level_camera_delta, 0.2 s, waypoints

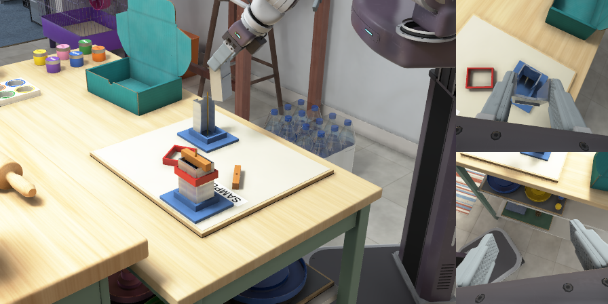R 199 456 1713, -35 73 -59, -92 -13 38, 94. L -10 492 1336, -55 77 31, 48 -1 87, 45. Base. Camera 1532, 1 48 88, 100 -1 0

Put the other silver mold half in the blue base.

R500500500500500500500 L495531491503518504490 B500500500
